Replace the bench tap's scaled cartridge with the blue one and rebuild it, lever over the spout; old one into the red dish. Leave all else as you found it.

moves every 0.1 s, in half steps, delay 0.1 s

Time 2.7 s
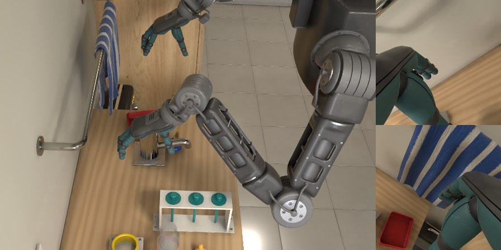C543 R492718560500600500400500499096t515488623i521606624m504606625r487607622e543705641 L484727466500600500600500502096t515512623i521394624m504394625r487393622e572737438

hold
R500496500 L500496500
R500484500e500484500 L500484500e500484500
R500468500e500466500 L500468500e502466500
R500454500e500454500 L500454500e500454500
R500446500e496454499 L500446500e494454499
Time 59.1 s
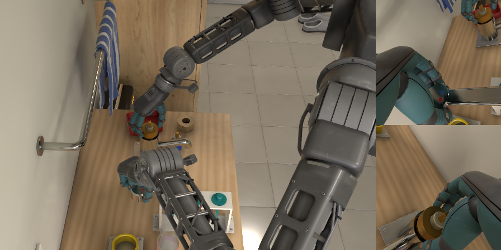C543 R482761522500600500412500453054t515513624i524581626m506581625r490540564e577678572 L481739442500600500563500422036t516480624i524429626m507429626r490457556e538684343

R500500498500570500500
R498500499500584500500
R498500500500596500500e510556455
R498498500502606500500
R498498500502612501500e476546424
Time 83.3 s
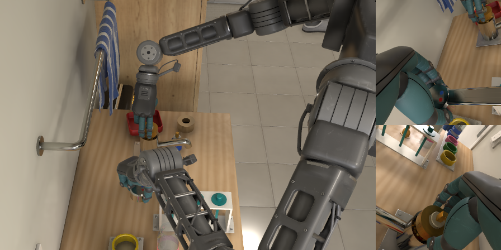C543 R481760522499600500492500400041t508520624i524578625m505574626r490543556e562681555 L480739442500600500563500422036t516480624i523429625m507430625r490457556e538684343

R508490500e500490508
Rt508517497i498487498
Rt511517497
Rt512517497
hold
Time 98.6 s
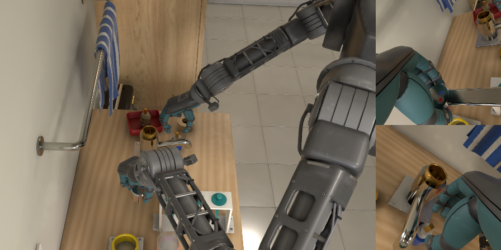C543 R502771530500600500400500508038t515521624i524573626m506574626r490540566e602694571 L481739442500600500563500422036t515480624i524429625m506430626r490457556e538684343

R500532500
R500516500
hold
R500500500
Rt500504501i500493500m500494500 Lt504466489
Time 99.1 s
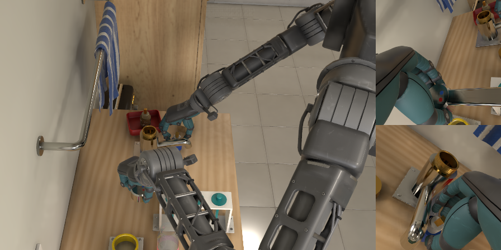C543 R503777530500600500400500508038t515521624i524573626m506574626r490540566e601695570 L481739442500600500563500422036t515480624i524429625m506430626r490457556e538684343

hold
Rt500504500i500493499m500494499
Rt500506500i500493500m501494500
Rt500506500i500494500
Rt500505500i500495500m500495500
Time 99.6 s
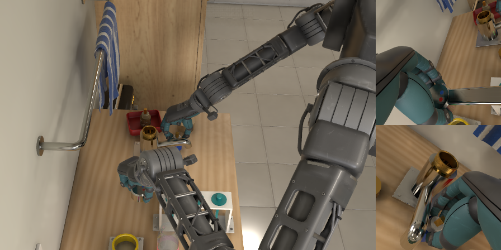C543 R502777530500600500400500509021t515527625i524563626m507565626r490540566e601695570 L481739442500600500563500422036t516480624i524429625m506430625r490457556e538684343

Rt500501500i500498500m500494500
Rm500494500
Rt500503499i499497499m500499499
Rt501511497i499495498m500499498
Rt501516496i499493498m499497498r500500497
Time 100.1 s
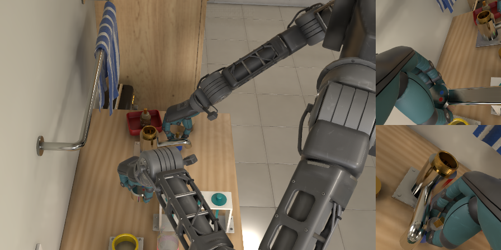C543 R503777530500600500400500509018t515528625i524561626m507561625r490540566e601695570 L481739442500600500563500422036t516480624i524429625m506430625r490457556e538684343

Rt501514496
Rm500495498r500500497
Rr500500497 Lt502466489
Rt501511497i498492497
Rr500500497
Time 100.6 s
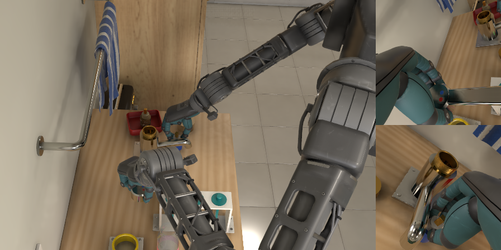C543 R502777530500600500400500509017t515530624i525561626m507561625r490540561e601695570 L481739442500600500563500422036t516480624i524429625m506430625r490457556e538684343

hold
R500498500t502513497m499494498r500501497
R499486506
R501470512r500501498
R500448516t502514496i498492498r500501498
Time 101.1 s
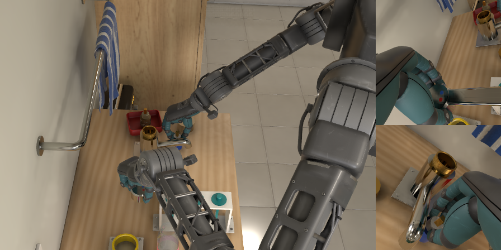C543 R503774531500600500400500509017t515530625i524561626m506561625r490541557e602694571 L481739442500600500563500422036t516480624i524429625m506430625r490457556e538684343

R501430512500498500500r500501499e506466534
R500408508500486500500t502515496r500501499e502452545
R499394502500470500500i499490497m500494497r500501499e499440549
R494396499500452500500t502516495m500493497e493432549
R486412493500436500500
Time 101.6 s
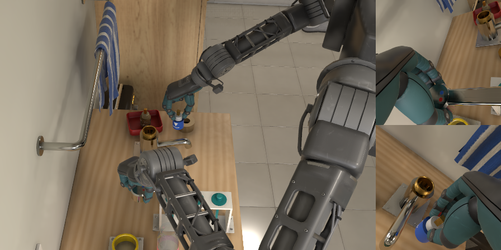C543 R503751533500600500401500489016t515530624i524561626m506561625r490543555e602681582 L481739442500600500563500422036t516480624i524429625m506430625r490457556e538684343

R470444485500428498500
R453474474498428499500
R439492469498428500500
R435500468500428500500
R437502468500428500500
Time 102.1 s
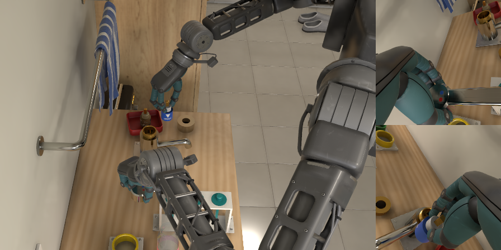C543 R491743527500600501427501432016t515530624i525561626m506561625r490543555e586673581 L481739442500600500563500422036t516480624i524429625m506430625r490457556e538684343

R441504467498434500500
R460514477499452502500
R480526486500474502500
R495522495500490500500
R498508499
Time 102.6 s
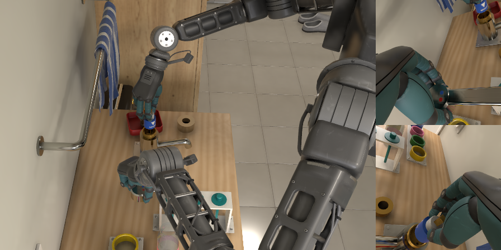C543 R482747522500600500456500410016t515530624i525561626m506561625r490543555e572677570 L481739442500600500563500422036t516480624i524429625m506430625r490457556e538684343

hold
hold
R500508502498504499500
R499516504494508499500
R499522502496506499500
R500526500
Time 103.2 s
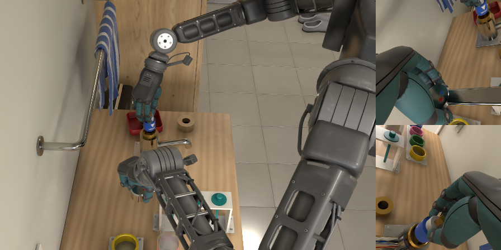C543 R482749522500600497453497412016t515530624i525561626m506561625r490543555e573678569 L481739442500600500563500422036t516480624i524429625m506430625r490457556e538684343

R500530498
R500534500
R500530500t501516495i497490496
R500522500t501512497i498492497m500495498
Rt500504499i500497499m500498499
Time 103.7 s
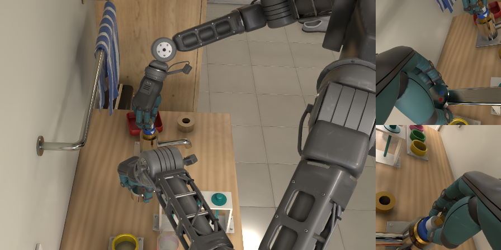C543 R482757522501600497453498412016t515530624i524561626m506561625r490543555e572682565 L481739442500600500563500422036t516480624i524429625m506430625r490457556e538684343

Rt500499500i501501500m500501500
Rt500497500i500503500m500503500
Rt500495500i500505500m500505500
Rt501491500i500512500m500510500r500498505
Rt501495500i499509500m500508500r500499505 Lt501466489
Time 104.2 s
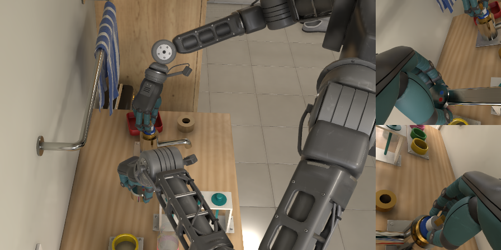C543 R482758522501600497453498412025t514525625i525565626m506565625r490543555e572682565 L481739442500600500563500422036t516480624i524429625m506430625r490457556e538684343

Ri499505500r500499505
Rt500501500i499500500r500499506
hold
Ri500499500r500499504
hold
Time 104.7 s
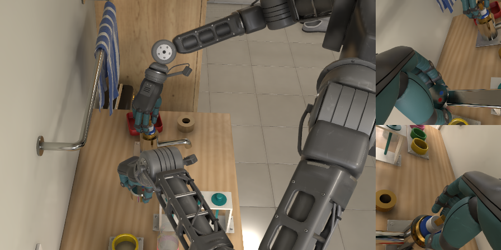C543 R482758522501600497453498412035t515522625i524572626m506572625r490540564e572682565 L481739442500600500563500422036t514480624i524429625m506429626r490457556e538684343

R500498500500504500500r500500501
R500498500500530498500
R500500502500556498500e526488533
R504502501500570498500e535492533 Lt504466489
R502500500500572498500e541516517
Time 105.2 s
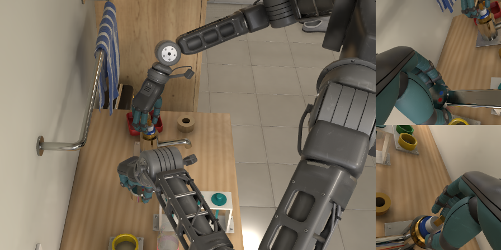C543 R482758522501600497432498427035t515522625i524571626m506572625r490540566e577680570 L481739442500600500563500422036t514480624i524429625m506429626r490457556e538684343

R503500495500572498500e546546495
R501500498500574498500e546560479
R500500500501578498500
R499500502501562498500
hold
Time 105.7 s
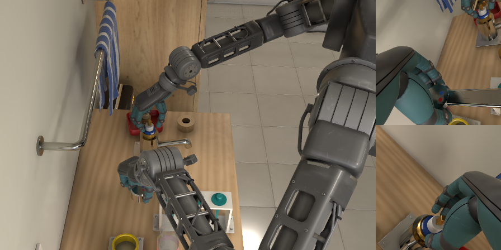C543 R482758522501600496401500484035t515522625i524571626m506572625r490540566e586692566 L481739442500600500563500422036t515480624i524429625m506429626r490457556e538684343

R499500504500508500500
hold
hold
hold
Rt500502500i500497500m500499500
Rt500505500i500494500m500495500
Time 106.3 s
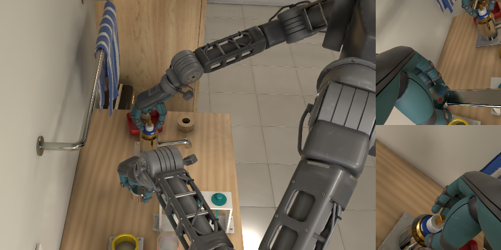C543 R482758522501600496400501491035t515522625i524571626m506572625r490540566e586693566 L481739442500600500563500422036t515480624i524429625m506429626r490457556e538684343

Rt500505500i500494500
Rt500505500i500493500m500495500 Lt505466489i498519494
Rt500505500i500493500m500495500
Rt500505500i500493500m500495500
Rt500502500i500498499m500495500
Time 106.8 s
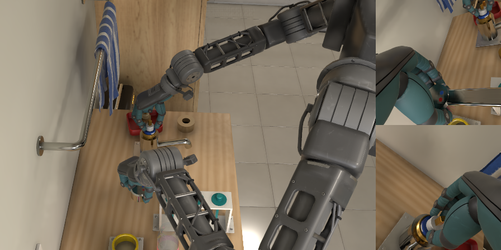C543 R482758522501600496400501491020t515529625i524563626m506564625r490540566e586693566 L481739442500600500563500422036t516480624i524430625m506430625r490457556e538684343

Rt500499500m500495500
Rt500506498i499494498m500499499
Rt501513496i499491498m500497498r500500498
Rt501515496r500500497
R502500500500480500500t501513497m500496498
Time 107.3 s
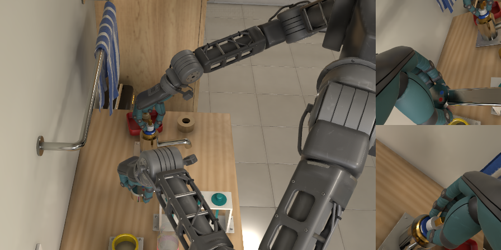C543 R482758522501600496400501491017t515530624i525561626m506563625r490540565e586693566 L481739442500600500563500422036t516480624i524430625m506430625r490457556e538684343

R502500500500450502500i498491498m500495498r500500497
R500502502500432502500t502512497r500500497
R500502502499428502500i497490497m500494498
R500502502499430502500t503515495i497489496m500493497r500501497
R499502502499430502500t503516495m500493497
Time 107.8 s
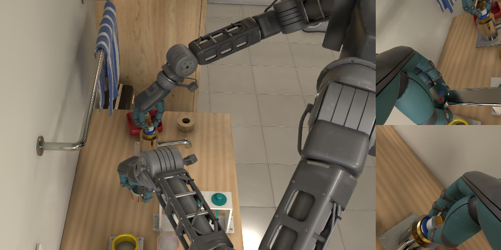C543 R482758522501600497416499446016t515531624i524561626m506563625r490540560e581685569 L480739442500600500563500422036t516480624i524430625m506430625r490457556e538684343

R498502500500438502500t502516495r500501497e465490484
R500504500500462502500
R502506500r500501498
R502508500
R500510500500496500500
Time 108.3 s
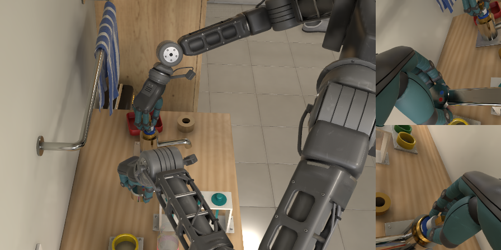C543 R482758522501600497440498420016t516531624i524561626m506562625r490542557e576684567 L481739442500600500563500422036t516480624i524430625m506430625r490457556e538684343

R500510500500484500500
R502510501500474500500
R502510500500470500500
R502510500500470500500t498517495m500496499r500501499
R502506500500470502500
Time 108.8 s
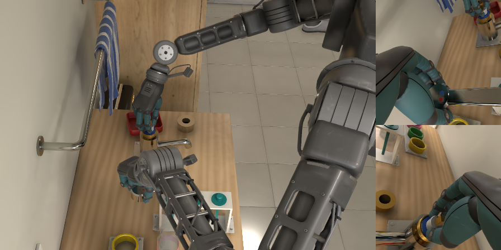C543 R482759522501600496455496411016t516531624i524561626m506562625r490542556e572684563 L481739442500600500563500422036t516480624i524430625m506430625r490457556e538684343

R502504501500474502500
R502504501502484500500
hold
hold
Rt498510497i499492498m500496498
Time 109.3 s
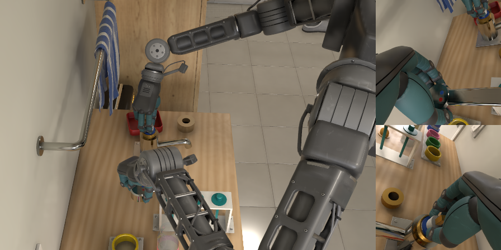C543 R482759522501600496469497405016t517531624i524562627m506562625r490543555e569684561 L480739442500600500563500422036t516480624i524430625m506430625r490457556e538684343

Rt499502500i500498500m500499500
Rt500498500i500502500m500502500
Rt500496500i499503500m500504500
Rt500494500i500508499m500507500r500499501
Rt499490500i500513499m500512500r500499505
Rt498493500i500511499m501513500r500497506
Ri499504500m501511501r500497507
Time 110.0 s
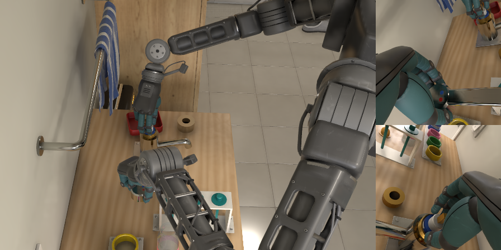C543 R482759522501600496469497405038t516521624i524575626m506574625r490542560e569684561 L481739442500600500563500422036t516480624i524430625m506430625r490457556e538684343

Rm500501501r500499505
Ri500498500m500497500r500500504
R498498500m500496500
hold
R500498500m500499500r500500501
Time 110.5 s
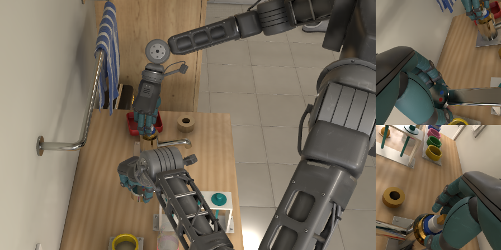C543 R482759522501600496469497405039t515520624i524574626m506574625r490540565e569684561 L481739442500600500563500422036t516480624i524430625m506430625r490457556e538684343

R500498500m500499500
R500494500
R500482500
R500464500t500492500i500508500m500508500
R500438498504506501500t500488500i500512500m500512500e510472535
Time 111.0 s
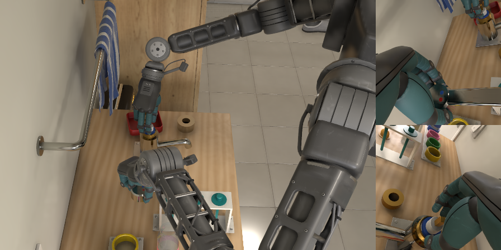C543 R482755522501600497469497405041t515519624i524575626m506575625r490540566e570683562 L481739442500600500563500422036t516480624i524430625m506430625r490457556e538684343

R507430488506516501500i500510500
R526460461506526501500
R544500434502534500500
R553526420500536500500
R548540425498534500500
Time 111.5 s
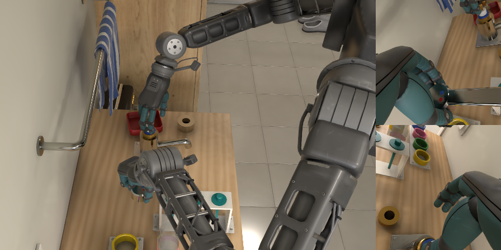C543 R489748511500600501448501415062t515508624i524585626m506585625r490540566e578681571 L481739442500600500563500422036t516480624i524430625m506430625r490457556e538684343

R542560435498530500500
R532576451500524500500
R518586473500516500500
R506584490500510500500e502528473
R502564500
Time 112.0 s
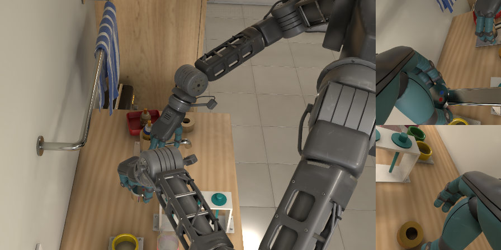C543 R496768500500600500433501426062t515508624i524585626m506585625r490540566e582690566 L481739442500600500563500422036t516480624i524430625m506430625r490457556e538684343

R500538500
R499518502
hold
R500500500
hold
R501502498
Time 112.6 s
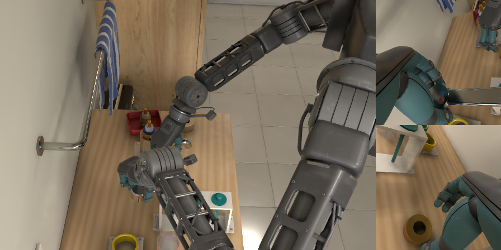C543 R496773500500600500432500426062t515508624i524585626m506585625r490540566e581691564 L481739442500600500563500422036t516480624i524430625m506430625r490457556e538684343

R505512488
R508526484498502500500
R507546488
R501554498
R500546498
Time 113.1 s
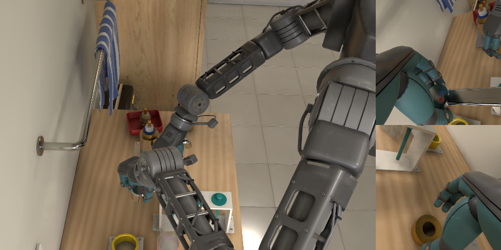C543 R497781498500600500432500427062t515508624i524585626m506585625r490540566e581694560 L481739442500600500563500422036t516480624i524430625m506430625r490457556e538684343

R500532500
hold
hold
R500500500t500504500i500498500m500498500
Rt500506500i500496500m500495500
Ri500496500
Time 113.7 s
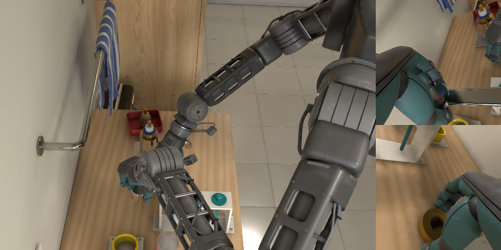C543 R497785498500600500432500427059t515510624i524584626m506584625r490540566e581696557 L481739442500600500563500422036t516480624i524430625m506430625r490457556e538684343

Rt500505500i500495500m500495500
Rt499504500i500495500m500495500
Ri500495500m500495500 Lt504466489i496520494
Rt500504500i500495500m500495500
Rt500499500i500494500m500500499
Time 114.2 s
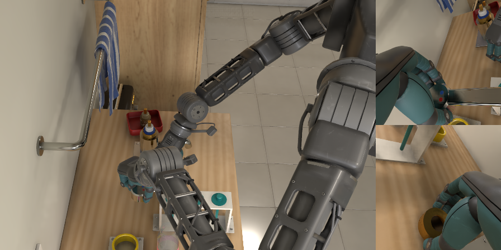C543 R497785498500600500432500427047t515515625i524577626m506577626r490540566e581696557 L481739442500600500563500422036t516480624i523429625m506430625r490457556e538684343

Rt500502500i500499500m500499500
Rt501512498i499495499m500494498r500500498
Rt502523496i499491498m500489498r500500497
Rt502527493i499488497m500487496
Rt502526494r500500497
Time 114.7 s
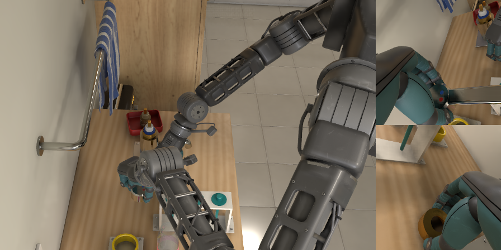C543 R497785498500600500432500427044t515517624i524575625m506576625r490540564e581696557 L481739442500600500563500422036t517480624i523429625m506430625r490457556e538684343

Rt502527493i498486497m499486496r500500497
Rt501526494
Rr500500497
hold
Rr500501497 Lt502466489i498519494
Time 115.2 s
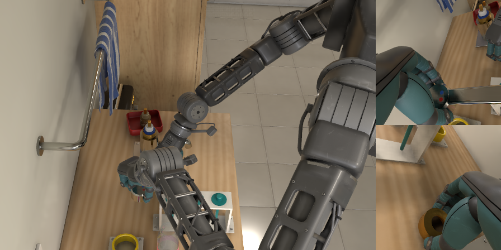C543 R497785498500600500432500427043t515517624i523575625m506575625r490540560e581696557 L481739442500600500563500422036t517480624i523429625m506430625r490457556e538684343

R500488500500498500500
R500472500
R498446500500490500500r500501498
R498420500500480500500
R498400500500472500500
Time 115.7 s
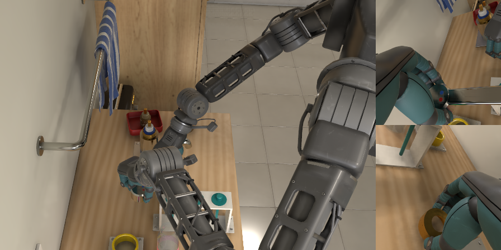C543 R497778498500600500435500424043t515517624i523574625m506575625r490542556e581692562 L481739442500600500563500422036t516480624i523429625m506430625r490457556e538684343

R498392500500468500500e485452539
R492392510500464500500e479450534
R483396525500460500500e475452524
R468420547500458498500
R453450569500456498500
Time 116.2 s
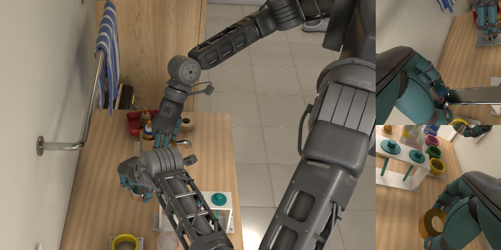C543 R495751501499600500462500407043t515517624i523575625m506575625r490542556e575680569 L481739442500600500563500422036t516480624i523429625m506430625r490457556e538684343

R444476583500456498500 Lt501466489
R442492586500458500500
R454506566500468500500
R473516541500480500500
R490516519
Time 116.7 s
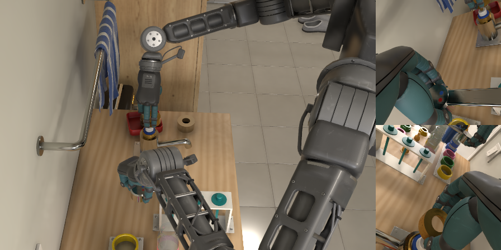C543 R483747520500600499495499400043t515517624i523574625m506575625r490542556e564677561 L481739442500600500563500422036t515480624i523429625m506429625r490457556e538684343

hold
R500502500502500501500
hold
hold
R499508502
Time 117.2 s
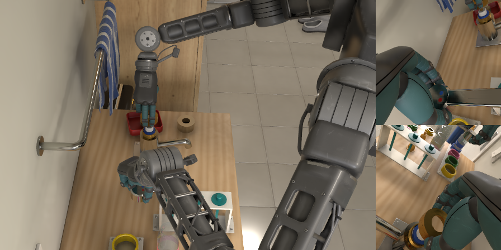C543 R482749521500600500498500400043t515517624i523574625m506575625r490542556e563677560 L481739442500600500563500422036t515480624i523429625m506429625r490457556e538684343

R499520502502500500500
R500532502
R502538500
R500538500
R498534500
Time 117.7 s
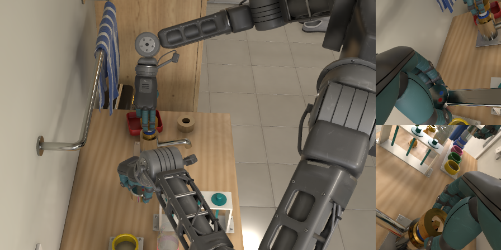C543 R482756522500600500498500400043t515517624i523574625m506575625r490542556e562680556 L481739442500600500563500422036t515480624i523429625m506429625r490457556e538684343

R500528500
R502522500
R500514502
hold
hold
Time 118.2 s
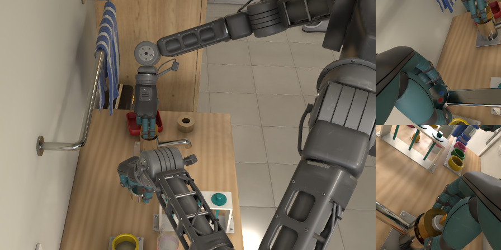C543 R482761522500600500498500400043t515517624i523574625m506575625r490542556e561681553 L481739442500600500563500422036t515480624i523429625m506429625r490457556e538684343

R500506502502542500500e534506541
R500506502502582500500t500525494i499488498m500487497r500501500
R503504503500592502500
R501504504500584502500t499524495m500488497
R501506504500576500500t500523495i499489498
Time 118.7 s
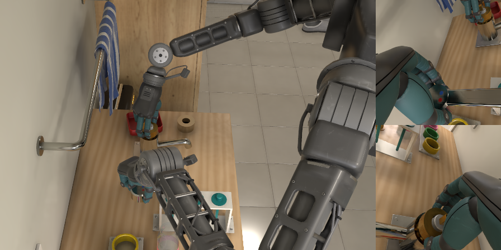C543 R482761522500600501450500413043t515517624i524574625m506576625r490543556e574683566 L481739442500600500563500422036t515480624i523429625m506429625r490457556e538684343

R501506504500572500500
R503504503500568500500
R502504501500568500500
R502506501500570500500
R502506501502576500500
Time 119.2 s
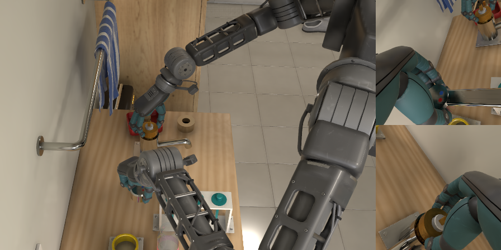C543 R482761521500600500409500459043t514517624i524574625m507576625r490543556e581685569 L480739442500600500563500422036t515480624i523429625m506429625r490457556e538684343

R502504501502582500500
R502504501500594500500 Lt504466489
R502504501500602500500t503522495
R502504501502606500500
R502504501502608500500e469536413
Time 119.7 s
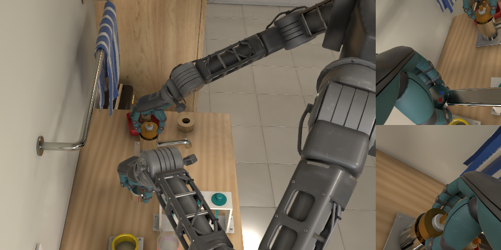C543 R481761522500600500407500536043t514517624i524574625m506576625r490543556e583699555 L480739442500600500563500422036t515480624i523429625m506430625r490457556e538684343

R502504501502608500500
R504504501502606500500
R504504499502606500500
R504504499500606500500e434482405
R504504499500608500500e418452425
